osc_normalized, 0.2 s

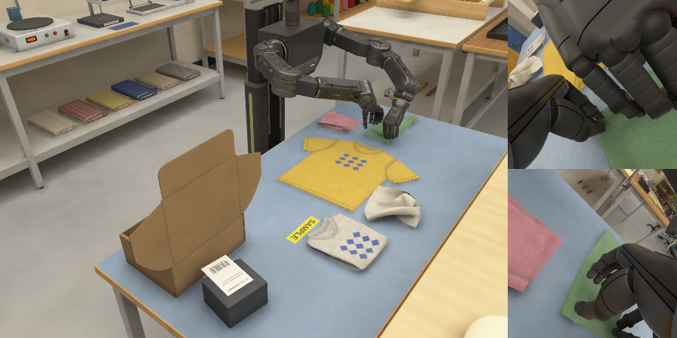R 497 -89 43, 0 1 -100, 0 100 1, 35, tips 13 16 104, 17 63 105, 3 63 105, -11 64 102, -23 66 92. L 586 -99 22, -1 3 -100, 0 100 3, 0, tips 12 -30 105, 17 -42 105, 3 -41 106, -11 -38 102, -23 -40 92. Base. Camera 1201 -1581 882, -56 63 -55, 76 65 -4

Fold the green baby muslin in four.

[0.000, 0.000, 0.000, 0.000, 0.000, 0.000, 0.14, 0.000, 0.000, 0.000, 0.000, 0.000, 0.000, 0.000, 0.000, 0.000, 0.000, 0.000, 0.000, 0.000, 0.000, 0.000, 0.000, 0.000, 0.000, 0.000, 0.000, 0.000, 1.00, -0.001, 0.029, 0.012, 0.001, -0.028, 0.012, -0.003, -0.025, 0.004, -0.003, -0.021, 0.003, -0.007, -0.019, 0.003, 0.000, 0.000, 0.000]
